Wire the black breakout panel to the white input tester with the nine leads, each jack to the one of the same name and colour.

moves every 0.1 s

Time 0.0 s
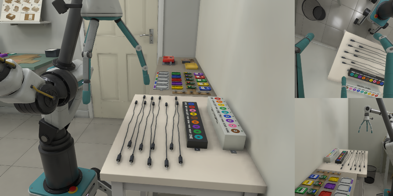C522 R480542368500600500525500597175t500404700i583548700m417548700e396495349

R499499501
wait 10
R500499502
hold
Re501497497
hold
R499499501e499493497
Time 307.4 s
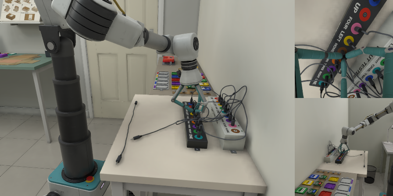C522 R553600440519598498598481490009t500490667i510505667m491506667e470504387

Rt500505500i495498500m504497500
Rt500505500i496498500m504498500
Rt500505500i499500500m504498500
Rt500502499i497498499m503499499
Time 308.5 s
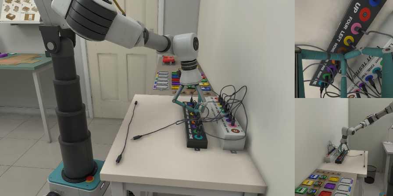C522 R553600440519598498598481490001t500495667i507504668m494504667e469504387

R497505502
R497507501t500507496i489494494m510494494
R497509501t500508495i488493493m511494493
R497510501t500509495i487493493m512493493
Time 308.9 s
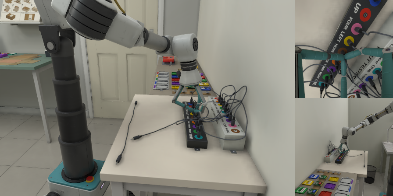C522 R553601440520598498597480490001t500496666i507504667m493504667e470504387

R497511501
R497511501
hold
R497511501
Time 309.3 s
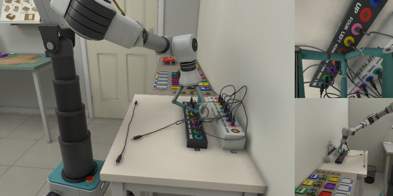C522 R553601440520598498597480490001t500496665i507505667m493505666e470504387

hold
hold
R497507501t500504498i490493495m510494495
R497505501t500492500i501500498m499500498
R497502501t500479503i514507501m486507501
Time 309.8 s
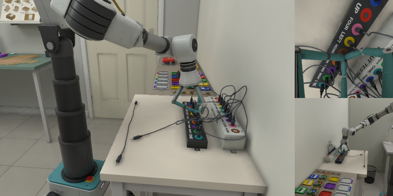C522 R552602440520598498597480490002t500495664i507505666m493505665e470504387

R497499501t500478503i519510502m481510502
R498494501t500483502i519510503m481510503
R499492501i513507501m487507501
R499493501i508504500m492505500
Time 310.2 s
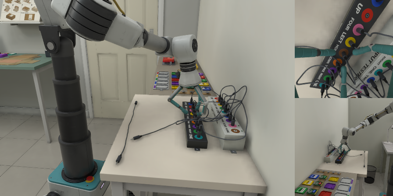C522 R552602440519598498598481490049t500471668i527516668m472516668e469504387

R500492501
R500487501m499501500
R499480501i500499500m502499500
R496469500i496497500m503498500
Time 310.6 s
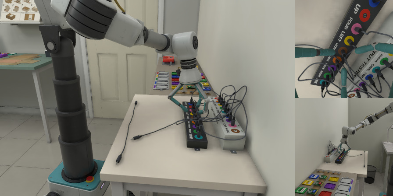C522 R552598440519598498598481490055t500470668i532518668m469518668e470503386

R491460498i495497500m504497500
R480455492500498501500i495498500m504497500e492478473
R468456486500496503500
R456465480500491507500
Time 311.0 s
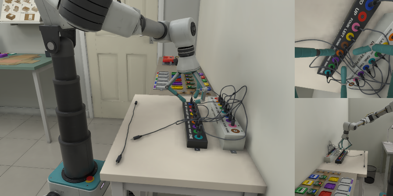C522 R547586438519598498598481491047t500470668i526515668m473515668e467497379

R449476476500486511500
R444488474500482514500
R443496474499480515500
R443502474498479515500
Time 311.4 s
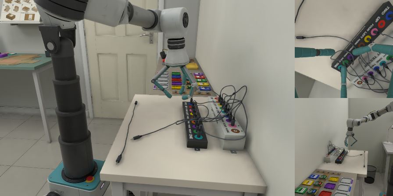C522 R531581430507600500599493507047t500470668i526515668m474515668e460492368

R443505474498479515500e480488479
R444508474497479515500e482489482
R445512474496479515500
R446518476495479515500
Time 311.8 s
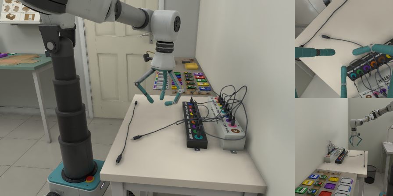C522 R512583422492600497595508530047t500470668i526515668m474515668e454489362

R449524477494479514500
R455533480494480514500
R462540482493480513500
R472546487493481512500
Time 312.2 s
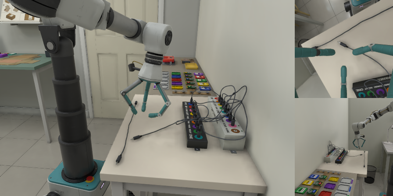C522 R497592414479597488584524548047t500470668i526515668m474515668e452491361

R481547492493482510500
R489543496494487507500e513519519
R494536499496491505500
R498523500
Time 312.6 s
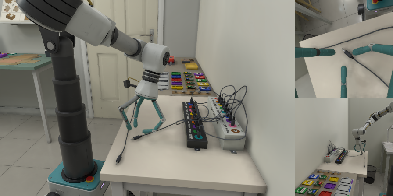C522 R492606411473594478573535559047t500470668i526515668m474515668e456497367

hold
hold
hold
hold
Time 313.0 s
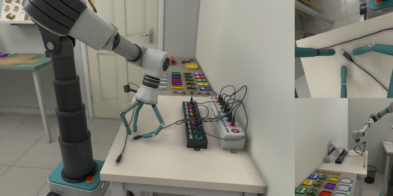C522 R492609411472593477571536560047t500470668i526515668m474515668e456498369

hold
R501504502500506499500t500505500i496497500m505498500
R502509503499510499500
R502512504499512499500t500505500i496497500m504498500
R501512503499510499500t500505500i495498500m504497500
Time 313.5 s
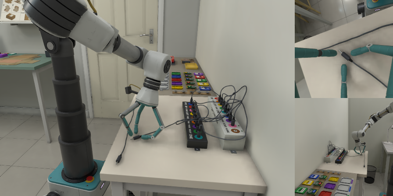C522 R492612411471593479576536555037t500475668i522512668m479513668e456500370

R500508503t500505500i495498500m504497500
R499505501t500505500i495498500m504497500
Rt500505500i496498500m504498500
R498502499t500505500i496498500m504498500
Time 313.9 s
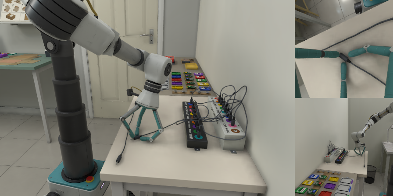C522 R492614412471594480579535551024t500482668i516509667m483509667e456501370

R497501499t500505500i496498501m504498500
R497501499t500499500i496498501m504498501
Ri496498501m504498501
Rt500498500i496498500m504498500
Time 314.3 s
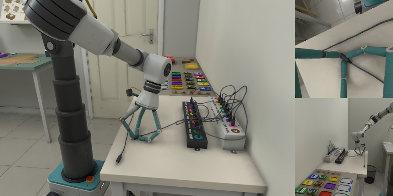C522 R492614412471594480579535550016t500483667i512506667m488506667e456501370

Ri496498500m504498500
R498500500t500502499i498500499m502500499
R498497500t500506497i495498497m506498497
R498493500t500509495i491496494m510495494
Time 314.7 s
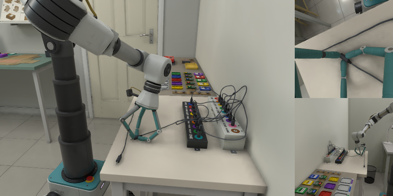C522 R492614412471594480579535550013t500485666i510505667m490505667e456501370

R499487501t500508496i489495494m511494494
R499482501
R499477501
R499475501i490495495m510496495
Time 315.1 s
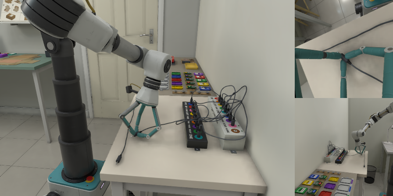C522 R492610411471594480579535550010t500487665i510504666m491504666e455499368

R499480501
R499487501
hold
hold
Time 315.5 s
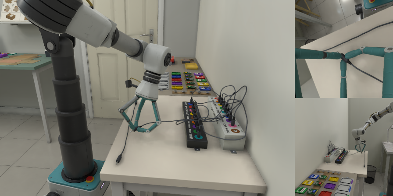C522 R492605411471594480579535550010t500487665i510504666m491504666e455497367

hold
hold
R500487501501501499500
R500475501503503497500e492485486
R502459501504506493500e484476477
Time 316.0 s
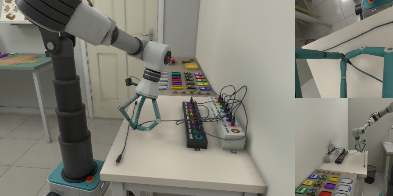C522 R492602412471594481579534550010t500487665i510504666m491504666e454496366

R506449500506508490500
R515442499507510487500
R526441498508511485500
R538446496507512484500
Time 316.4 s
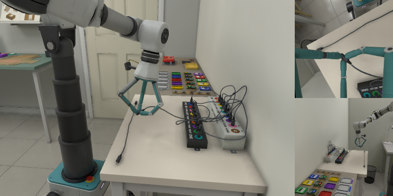C522 R496587412482598490587521544010t500487665i510504666m491504666e448487357

R548454495507512484500
R557465494506512484500e496486493
R562475493506511484500e502491498
R566482492505511484500e506496502
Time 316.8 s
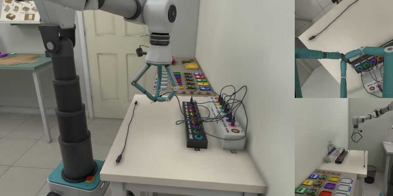C522 R514575410498600498594502533010t500487665i510504666m491504666e446483355

R567488492505511483500e507500504
R568490492504511483500
R567491492504511482500
R567492492503511482500
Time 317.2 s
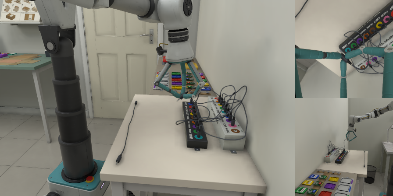C522 R536571407515599502596485521010t500487665i510504666m491504666e449483357

R567492492503511482500
R567494492502511482500
R567496492501511482500e517511516
R566502492501511482500
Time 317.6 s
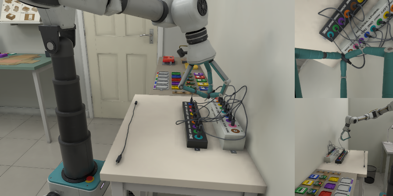C522 R558570405533594502594467509010t500487665i510504666m491504666e454486361

R564511492500511482500
R557524493500511482500
R548535495500511483500
R534543497499510485500t500507496m510497496
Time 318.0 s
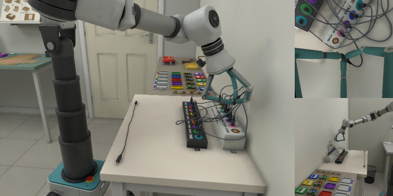C522 R578575402549587498587451498010t500487665i510504666m491504666e459494369

R521544499499508487500
R510540500e498529517
R503533501e499521513
R500521500t500507496i488495494m511494494e499512507
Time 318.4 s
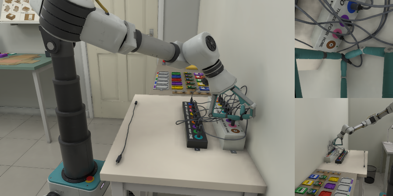C522 R584587401558581494581442493010t500487665i510504666m491505666e460503375

Re499507504
hold
hold
hold
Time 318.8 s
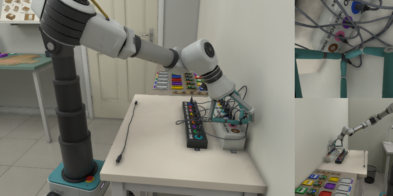C522 R584590400559581493581441493010t500487665i510504666m491505666e459505376

hold
R498502502500501499500
R497506502501501499500
R497508502
R497507502
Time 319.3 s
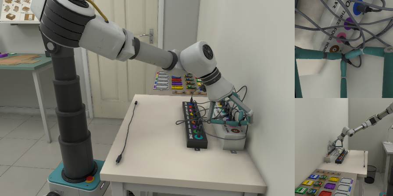C522 R584592401559581494580441492010t500487665i510504666m491505666e459506376

R497505502
R496505502
R496504501
R497504501
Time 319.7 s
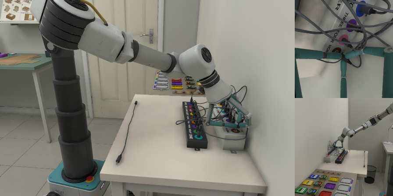C522 R583594401559580494580441492010t500487665i510504666m491505666e458507376

hold
hold
hold
R498501501
R497502501
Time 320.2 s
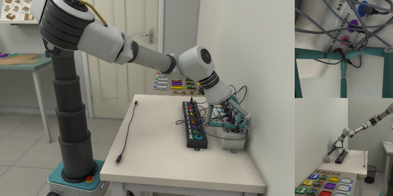C522 R583594401559580494580441492009t500488665i510505666m491505666e458508377

R495501502
R493501502500500501500
R492500502501500507500
R492499501501500514500
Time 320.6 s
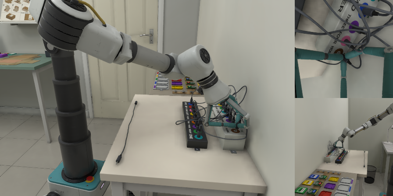C522 R582594401558581494581442491006t500492662i510504666m491504666e458507376

R494499501502500519500t500503500i488494494e527475509
R496499501502500522500
R497498502502500523500i487494494m513495494
R497497502502500522500
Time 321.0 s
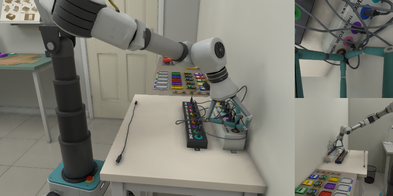C522 R580595401540591496591459490005t500494663i510504667m490504667e466500380

R496499503501500517500t500503499i486494493m513494493
R495502503
R495506502
R495508502m514494493
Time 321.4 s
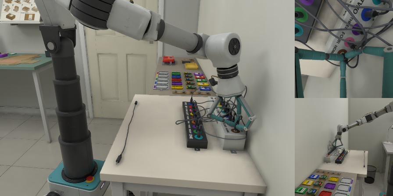C522 R579596401527596497596473490006t500494664i510504667m490503667e473497386

R496510502
R496511502
R496510501
hold
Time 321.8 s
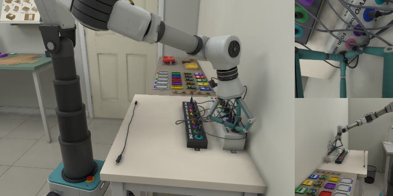C522 R579597401527596497596473490006t500494663i510504667m490503667e473498387

hold
hold
R497505501t500501499i488495494m512496494
R496503501t500491502i499501498m501502498
R497502501t500481504i511508500m489509500
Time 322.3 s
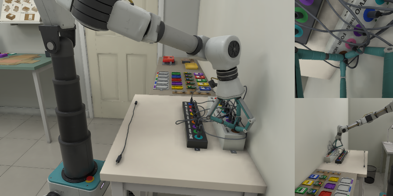C522 R578597401527596497596473490007t500492663i510505666m490504667e473498387

R497500501t500479504i516510501m485511501
R499496501i517510502m485510502
R499495502t500491502i513507502m493504501
R499495502m498501500
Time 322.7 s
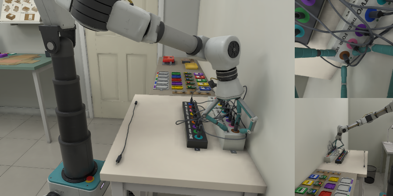C522 R578597401526596497596474490046t500472667i526516667m474515668e473498386

R499493502t500496501i506503501
R499487502i503501501
R499478502t500499500
R498466502t500501500i500500501e498483486
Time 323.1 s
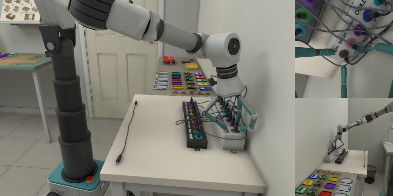C522 R578595401526596497596473490051t500469668i530518668m474515667e472497385

R494456501500499500500i499499500e496478480
R485447498500497501500i496498500
R473444496500493503500i496498499
R461450493500488506500
